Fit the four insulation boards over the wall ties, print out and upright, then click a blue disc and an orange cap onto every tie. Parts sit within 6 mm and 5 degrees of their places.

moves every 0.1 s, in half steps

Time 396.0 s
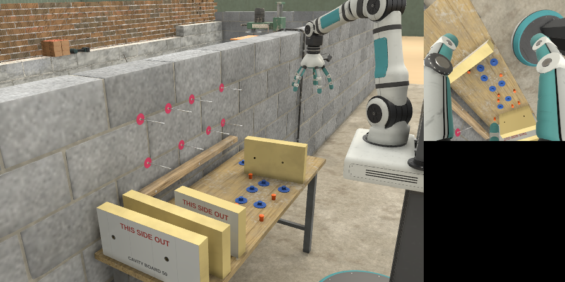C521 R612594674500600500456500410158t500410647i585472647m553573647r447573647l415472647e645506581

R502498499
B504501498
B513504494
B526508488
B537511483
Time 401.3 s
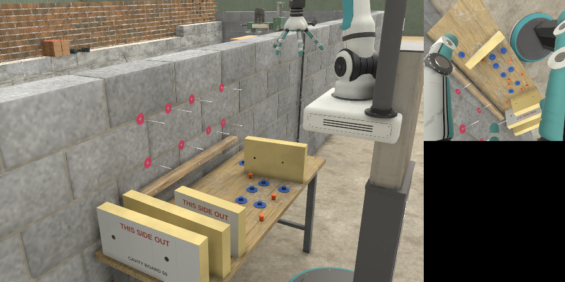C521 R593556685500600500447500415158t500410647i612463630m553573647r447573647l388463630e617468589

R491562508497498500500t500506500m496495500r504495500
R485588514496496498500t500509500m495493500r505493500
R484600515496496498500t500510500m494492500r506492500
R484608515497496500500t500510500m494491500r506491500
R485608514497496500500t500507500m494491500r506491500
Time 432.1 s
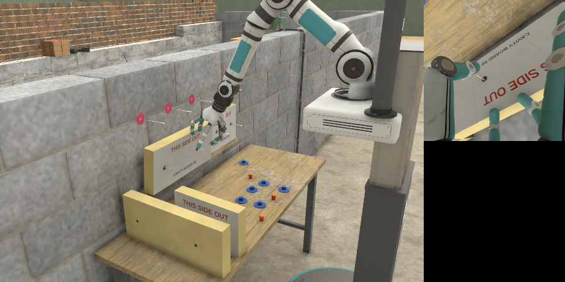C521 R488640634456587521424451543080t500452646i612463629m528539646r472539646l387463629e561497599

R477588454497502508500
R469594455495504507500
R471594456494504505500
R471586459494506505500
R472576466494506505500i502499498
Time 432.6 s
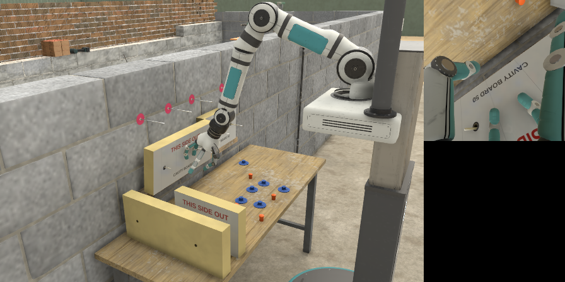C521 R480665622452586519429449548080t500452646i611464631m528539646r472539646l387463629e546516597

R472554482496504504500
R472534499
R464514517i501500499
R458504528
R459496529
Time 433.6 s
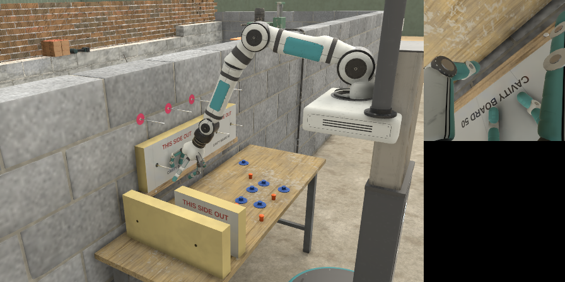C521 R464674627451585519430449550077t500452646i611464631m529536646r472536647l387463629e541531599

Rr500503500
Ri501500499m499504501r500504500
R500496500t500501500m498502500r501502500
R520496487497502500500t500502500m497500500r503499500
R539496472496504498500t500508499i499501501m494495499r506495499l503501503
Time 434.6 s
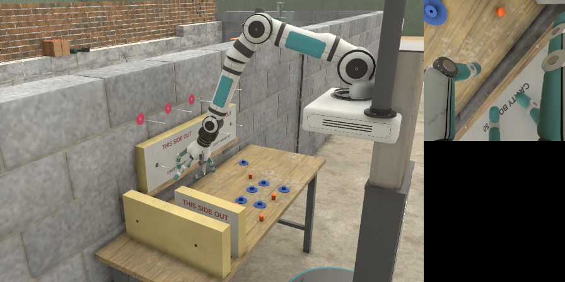C521 R472671615458590513442462572074t500455646i610465632m526536646r474536646l388464629e542523594

R513480461478530493500i502499498l499500500
R513478458479530492500
R516478455481530491500
R519478453481532491500i504499496l499500499
R521478449482532489500
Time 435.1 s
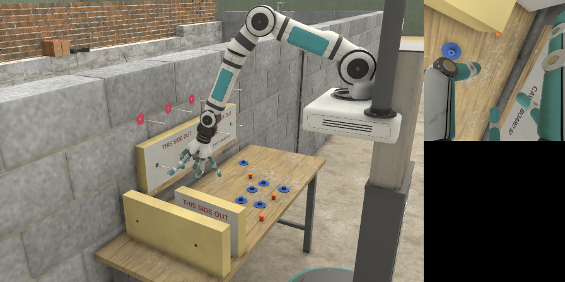C521 R477665603468595507464482591075t500454647i610465632m527537646r473537646l389464631e544517589

R521478446485532489500
R522480444485532489500i502499498
R521480443486534488500
R521482443488534490500
R521484446489534491500i504499496
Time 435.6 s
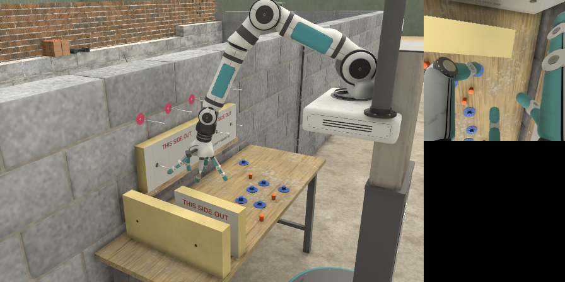C521 R482661587479598503492495600075t500454647i609464632m527537646r473537646l389464631e545511580

R522486447491534490500
R519484447491534490500
R521482449491534490500
R521480449493536490500
R519478450496536490500
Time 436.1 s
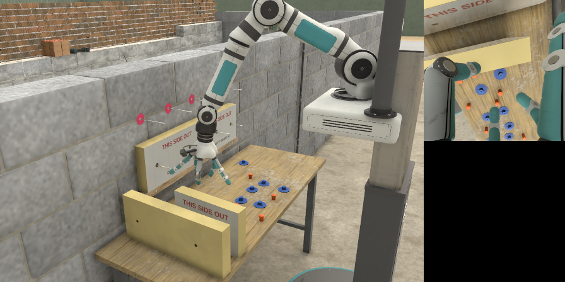C521 R487657573489599501525501597075t500454647i610465632m527537646r473537646l389464631e547507572

R519478450496536490500
R522480450495536491500
R522482453496536490500
R520490457498534491500
R516508464499526493500
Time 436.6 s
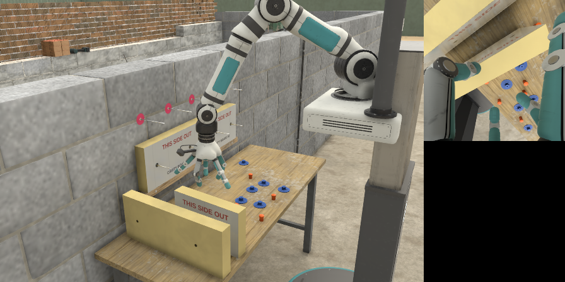C521 R493653560498600501555501584075t500454647i610465632m527537646r473537646l389464631e549504565

R512524475499518496500
R506520489499510499500
hold
hold
hold
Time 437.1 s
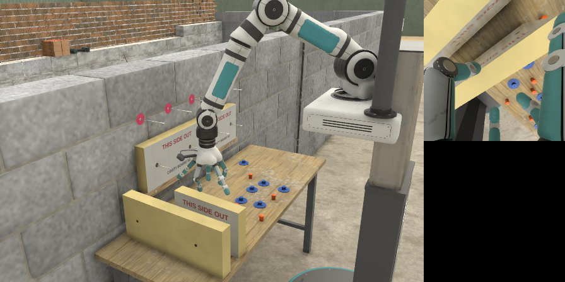C521 R494657558500600500560500580075t500454647i610465632m527537646r473537646l389464631e547507563

R504522499
R504548499499500499500
R504558499
R504552502
R504546502
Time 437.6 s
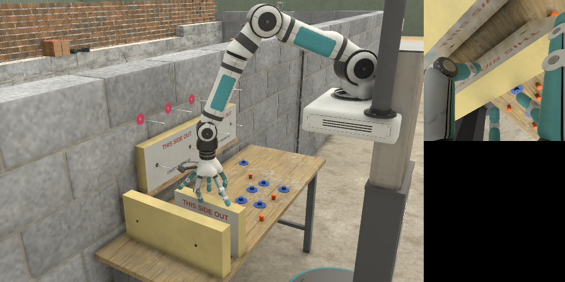C521 R494669558501600500560500580075t500454647i610465632m527537646r473537646l389464631e542515563

R504544502t500502500i503499497m499499500r500499500l499499498
R501544501t500505500m497496500r503496500
R503540500t500508500m495493500r505493500
R503522500t500510500m494492500r506491500
R503506500t500511500m493491500r507491500
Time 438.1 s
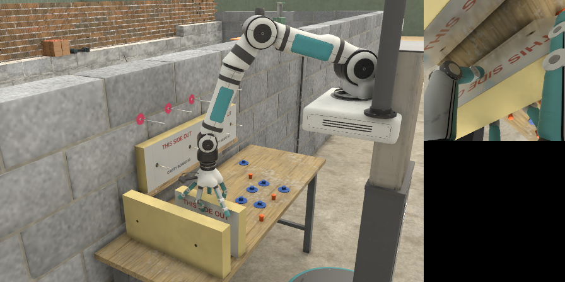C521 R494678558500600500560500580061t500464647i611463631m523532647r477532647l391463633e539524562

Rt500503500m500499500r500499500
Rt500503498i501501499m498496498r502496498l497501498
Rt500509495i498502502m494490495r506490495l500502500
Rt500518491i496502504m489483492r512483492l503502503
Rt500517491i494503505m489483492r512483492l505503505
R503494500t500518492i493503506m489481492r513482492l506503505
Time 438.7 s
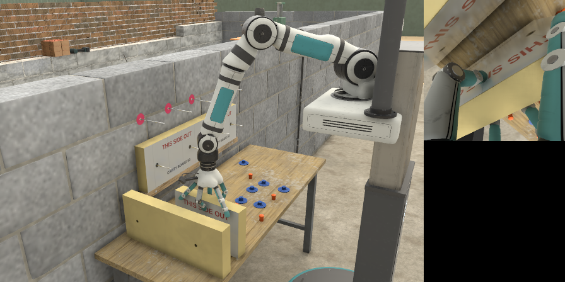C521 R494679558500600500560500580053t500470644i607464634m520530646r479530646l392463633e539524562

R501476501i494504505r511482492
R501454501500498500500i494503505l506504505
R501432504500496500500r511481492l506504505
R500422508500490500500i494504505
R493418520500480500500
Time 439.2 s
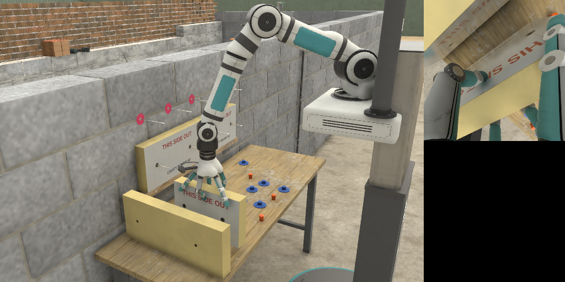C521 R494666559500600500557500582053t500470644i604464636m520531646r480531646l396465637e543514563

R490422531501468499500i495504504l506504504
R487432536500462500500
R490444536499462499500m490480491r510480491l506504504
R488448538499462499500i496503503l506504504
R488448538500462500500i495504504l506504504
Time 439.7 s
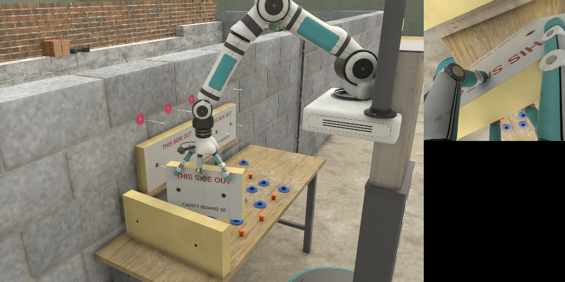C521 R490649568501600499527500596053t500471644i602465638m520531646r480531646l400466639e549503569

R490444539501462501500
R491438538501462501500
R491432541500462500500l506504504
R491432541500462500500
R492432542500462500500
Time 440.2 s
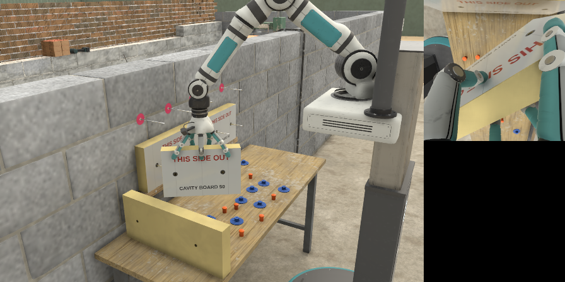C521 R487633578500600500491500600053t500471644i601465638m520531646r480531646l402466640e556495574

R492432542500462500500
R491434543500462500500
R492436542499462499500
R492438542499462499500
R494438541500462500500
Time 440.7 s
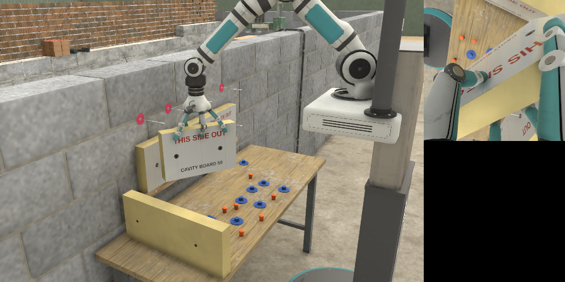C521 R484616589501600499457501590053t500471644i601465638m520531646r480531646l402466640e562489579

R497440538503462503500
R500440535504462504500
R501442534504462504500
R498442534504462504500
R493442536505464506500t500516492m491479491r509479491l506504504
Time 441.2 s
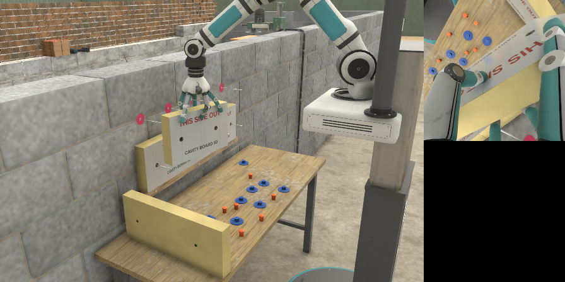C521 R483601599497600502428497569053t500471644i601465639m520531646r480531646l402466640e569483581

R484446542507466507500
R470458541505474506500
R464474538503484503500
R475488523501492501500
R491494508
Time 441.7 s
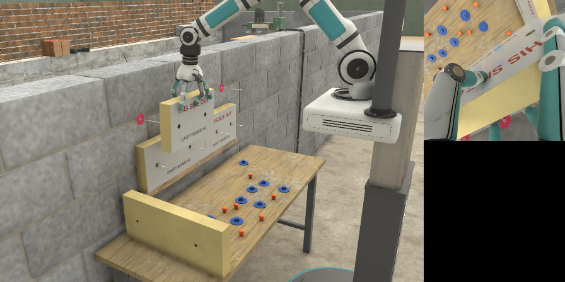C521 R475592609493600504415492553053t500471644i601465638m520531646r480531646l403466640e569484584

hold
hold
hold
R492502510500502500500
R482504516
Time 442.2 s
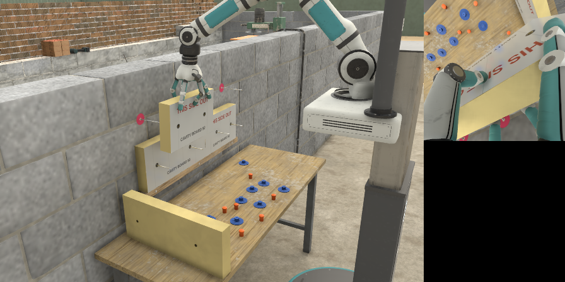C521 R475592609493600505416491553053t500471644i601465638m520531646r480531646l403466640e568485584

R481502518
R485498514500500500500
R488494511
R488496511
R493498507
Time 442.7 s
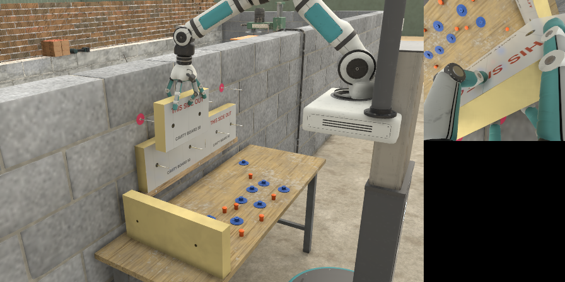C521 R470593613493600505416492553053t500471644i601465638m520531646r480531646l403466640e564488586

hold
Rt500516493m491478491r508478491
hold
R500496503
R481496515501500501500
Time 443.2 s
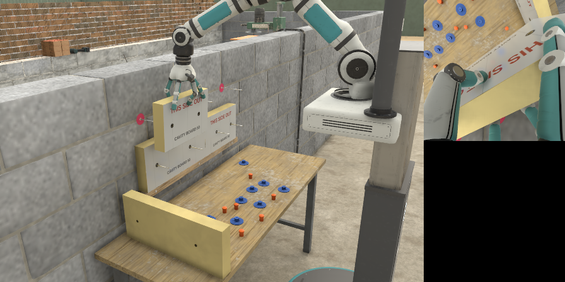C521 R469593613493600505416492553053t500470645i601465638m520530646r479530646l403466640e564489586

R459498529503500503500
R450498535503500506500
R452498533
R459496529
R468498524501500501500t500512495i497503502m493484494r508484494l504504503
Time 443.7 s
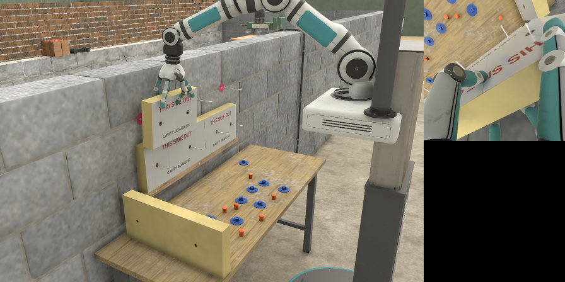C521 R456593621491599506416489553053t500470645i601465639m520530646r479530646l403465640e556498590

R482496513t500504498i499501501m498494498r502494498l501501501
Rt500499500i501500500m501500500r499500500l500500501
Ri500500501r499500500l501500500
Rt500499500i499501501m501500500r499500500l501501500
Rt500499500r499500500l499500499
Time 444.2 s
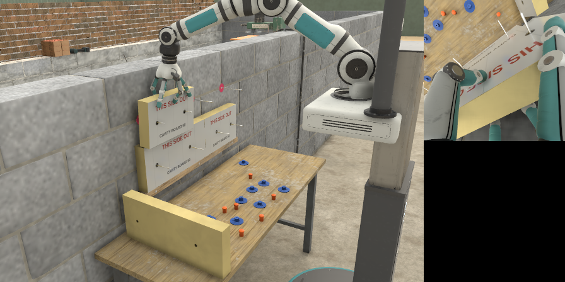C521 R454593622490599507416488553057t500468645i601464638m521532647r479532647l403465640e554501590

Rt500497500m502502500r498501500l500501500
Rt500496500i501500500m502503499r498503499
Rt500497500i499500500m502503499r498502499
Rt500496501i503500498m501500500r499501500l495499497
R504494502t500495501i504500497m501500500r499500500l492499495
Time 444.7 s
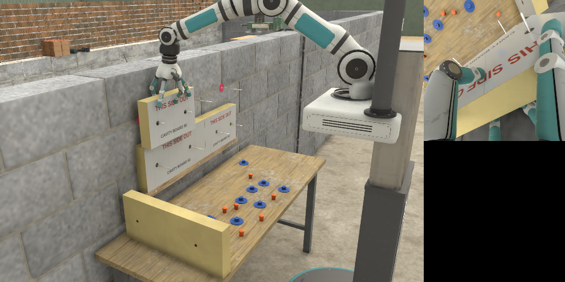C521 R454592622490599507416488553064t500464645i600465640m523535646r476535646l402466640e554501590

R506472500t500492501i506500496m503502500r497503500l489498492
R509450498t500490501i509498492m505504500r496504500l491499493
R509446492503500506500i509498493l493499495
R510458488504500510500
R514476482505500514500i507498494l497500498
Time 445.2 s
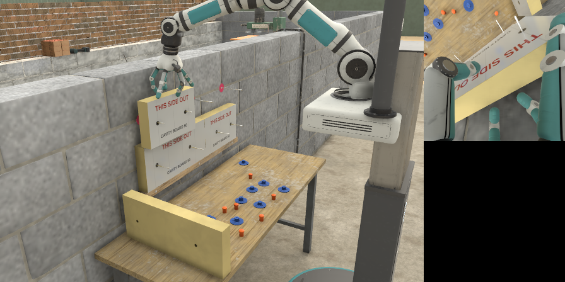C521 R455583621486599508416484553078t500453647i608464634m528538646r473538646l389463630e559495589

R519490477508496517500i504499496
R531496469512488516500i504499497l499500499
R543498461514482515500
R550506457512484516500
R550516457508492517500
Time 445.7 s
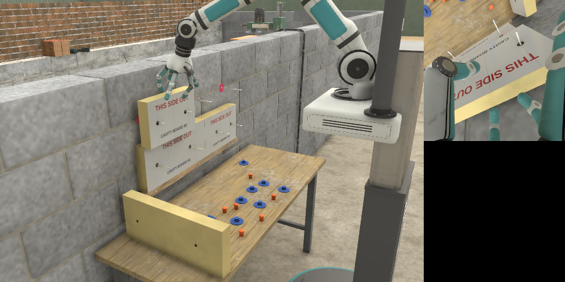C521 R463582612470594515415467541079t500452647i612463630m528538646r472538646l388464629e572482582

R545528464502502520500
R537540472496508522500
R528552480493512522500
R518566487493512520500
R508586490492510515500
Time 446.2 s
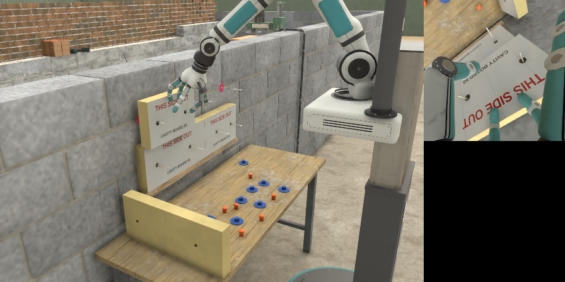C521 R470595605454587516426452548079t500452647i612463630m528538646r472538646l387464629e578477579

R497600494491508511500
R490592501493506507500
R486570505
R481538509
R480514513499500501500
